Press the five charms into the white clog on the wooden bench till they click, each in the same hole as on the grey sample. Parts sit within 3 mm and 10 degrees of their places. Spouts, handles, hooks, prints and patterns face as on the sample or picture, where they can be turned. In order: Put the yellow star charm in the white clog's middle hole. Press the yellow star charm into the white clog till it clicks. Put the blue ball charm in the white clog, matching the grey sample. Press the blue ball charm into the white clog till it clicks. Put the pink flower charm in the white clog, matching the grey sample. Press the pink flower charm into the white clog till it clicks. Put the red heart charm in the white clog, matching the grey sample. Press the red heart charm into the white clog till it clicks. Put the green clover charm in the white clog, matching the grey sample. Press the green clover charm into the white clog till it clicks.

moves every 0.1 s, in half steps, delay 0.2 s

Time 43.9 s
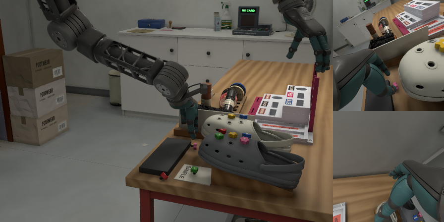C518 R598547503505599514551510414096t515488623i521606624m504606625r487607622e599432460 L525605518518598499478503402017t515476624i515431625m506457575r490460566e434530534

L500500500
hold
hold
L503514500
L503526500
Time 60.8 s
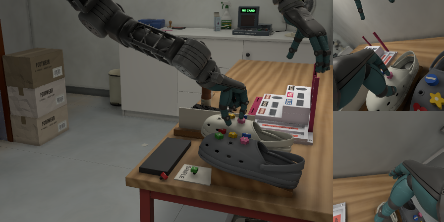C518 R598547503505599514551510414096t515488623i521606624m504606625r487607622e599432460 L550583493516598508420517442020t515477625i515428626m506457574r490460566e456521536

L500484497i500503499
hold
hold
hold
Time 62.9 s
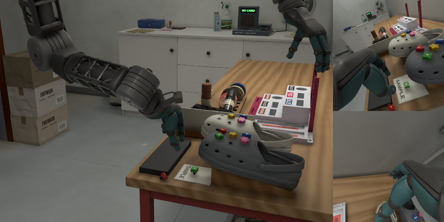C518 R598547503505599514551510414096t515488623i521606624m504606625r487607622e599432460 L510594475527596507477513403016t515475624i516431625m506457574r490460566e424542508

L435550476492472493500
L452546483495482496500
L470538490
L488524497
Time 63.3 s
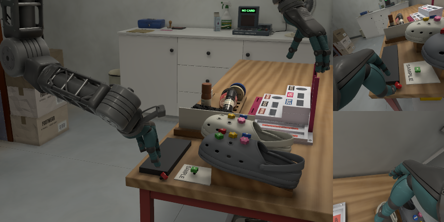C518 R598547503505599514551510414096t515488623i521606624m504606625r487607622e599432460 L497604470532595507501507400016t515475624i516431625m506457574r490460566e412543496

hold
hold
hold
hold
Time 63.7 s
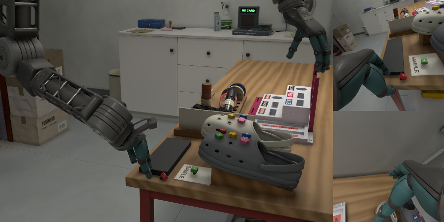C518 R598547503505599514551510414096t515488623i521606624m504606625r487607622e599432460 L493609469532594507504506400016t515475624i516431625m506457574r490460566e410542494

L501508502
L501518502
L502522506
L503520508
L505512516
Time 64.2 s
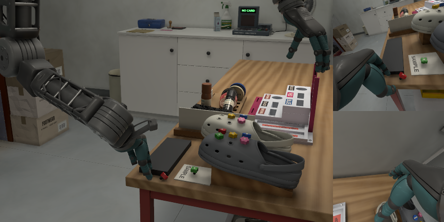C518 R598547503505599514551510414096t515488623i521606624m504606625r487607622e599432460 L493611469532595507504506400016t515475624i516431625m506457574r490460566e410542494

L507504520
L508500524
L508500524i499498501
L506500518
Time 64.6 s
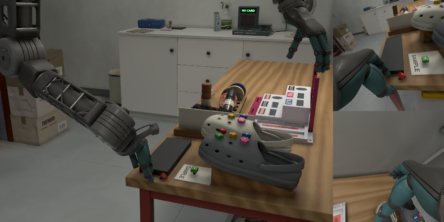C518 R598547503505599514551510414096t515488623i521606624m504606625r487607622e599432460 L494613471532595507504506400015t515475624i516433625m506457574r490460566e411542495

L503498508500498500500i499497501
L500486500500496500500e505500504
L501474494500492503500
L507470492496482508500
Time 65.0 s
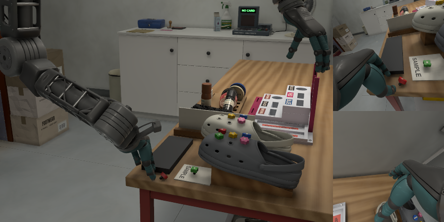C518 R598547503505599514551510414096t515488623i521606624m504606625r487607622e599432460 L495613475532595507504506400015t515475624i515433625m506457574r490460566e411542496

L516476488494470512500i500501500
L525484486494464512500e536504431
L529494488495464514500e543500423
L528498491497466512500e550498433
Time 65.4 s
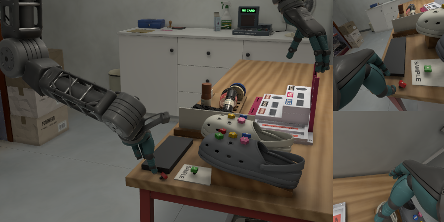C518 R598547503505599514551510414096t515488623i521606624m504606625r487607622e599432460 L496608473525596509520504402016t515475624i515431626m506457574r490460566e416543489

L528500494498472511500e548494444
L519500496499484506500
L505500496500494503500
hold
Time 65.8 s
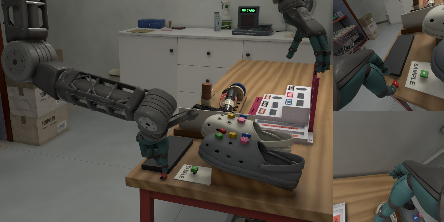C518 R598547503505599514551510414096t515488623i521606624m504606625r487607622e599432460 L501607472516598511539504408016t515475624i515431626m506457574r490460566e423543479

hold
hold
L502508503498492501500
L502518506498484501500
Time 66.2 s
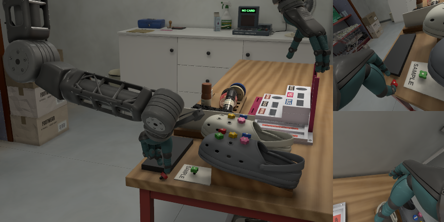C518 R598547503505599514551510414096t515488623i521606624m504606625r487607622e599432460 L502607471515598511541504409016t515475624i515431626m506457574r490460566e424542477

L505524506498484501500
L502526503500488503500e524500502
L502524503e521500512
L502518503e515502514
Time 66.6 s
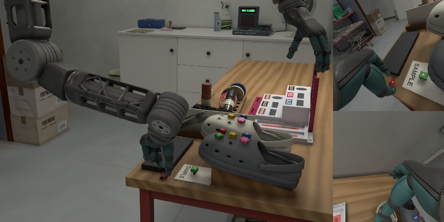C518 R598547503505599514551510414096t515488623i521606624m504606625r487607622e599432460 L502610472513598511548504412016t515475624i515431626m506457574r490460566e427542475

L501510502e506500508
hold
Lt500500501
hold
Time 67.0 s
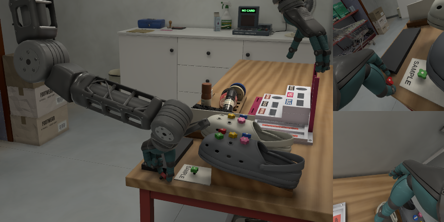C518 R598547503505599514551510414096t515488623i521606624m504606625r487607622e599432460 L502614473512599512550504414016t515475624i515431626m506457574r490460566e430542477

hold
Lt499495500i500507500
Lt500495500
Lt500494500i501507500
Lt500495500i501507500
Lt500497499i500505499
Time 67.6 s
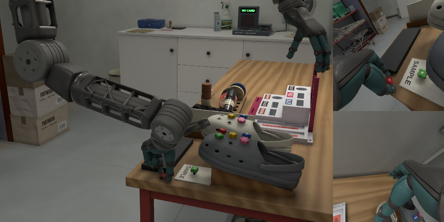C518 R598547503505599514551510414096t515488623i521606624m504606625r487607622e599432460 L503614472512599512550504414011t515472625i515436626m506457574r490460566e430542477

Lt500495498i500506498m500500497r500500498
Li501505498r500500497
Lm500500497r500500497
Li500503499m500500497r500500497
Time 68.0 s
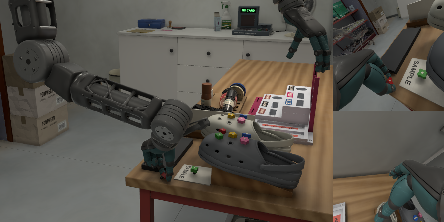C518 R598547503505599514551510414096t515488623i521606624m504606625r487607622e599432460 L503614473512599512550504414010t515473625i515439626m506456574r490460566e430542477

hold
hold
L500486500
L501468502499502498500
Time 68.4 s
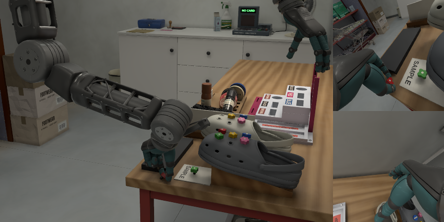C518 R598547503505599514551510414096t515488623i521606624m504606625r487607622e599432460 L502614473512599512550504414010t515472624i515439626m506456570r490460562e430542477

L510446510497508492500t501495499i501504499m500500499r500499499
L520436523495514486500e462504513
L532438536493520478500e458504524
L537448543491522474500e460504540
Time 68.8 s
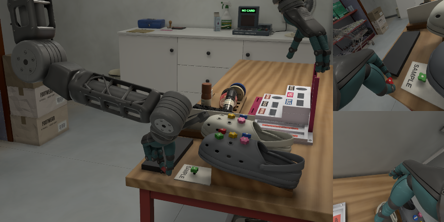C518 R598547503505599514551510414096t515488623i521606624m504606625r487607622e599432460 L503608473514599510549502413009t515472624i515439626m506456569r490459561e427542479

L540458547493524470500e466504558
L541462549493526470500
L543466548495526469500
L544464549495524469500
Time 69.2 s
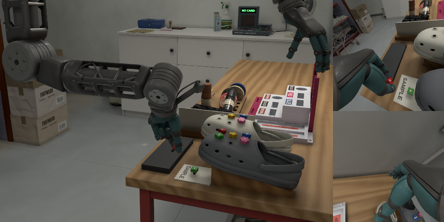C518 R598547503505599514551510414096t515488623i521606624m504606625r487607622e599432460 L511597481531595502535490407009t515472624i516439626m506456569r490459561e419543486

L546466548496524468500
L543466548498524467500e476492565
L543468548499522466500e479488566
L543466548499520466500e481486562
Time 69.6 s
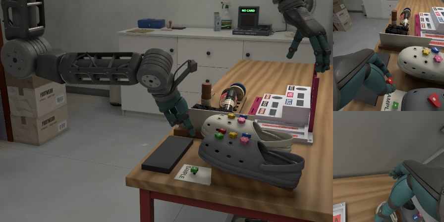C518 R598547503505599514551510414096t515488623i521606624m504606625r487607622e599432460 L521589490550586491514481403009t515472624i516439626m506456569r490459561e414543498

L546466548499520466500
L544468549501520464500
L544468549503518463500
L544472549504516465500
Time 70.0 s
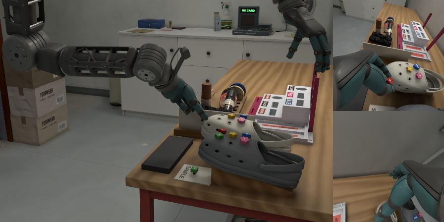C518 R598547503505599514551510414096t515488623i521606624m504606625r487607622e599432460 L530582499567572482495480402009t515472624i516439626m506456569r490459561e410540510

L546492545503514470500e508490534
L541514542502510479500
L525526524500506487500
L509528506
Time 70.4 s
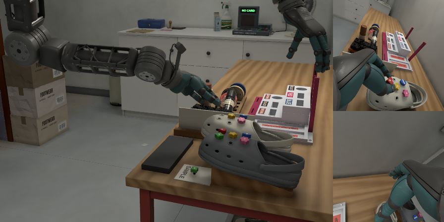C518 R598547503505599514551510414096t515488623i521606624m504606625r487607622e599432460 L540577509579555474479485403009t515472624i516439626m506456569r490459561e409538518

L499520496
L499508498
hold
hold
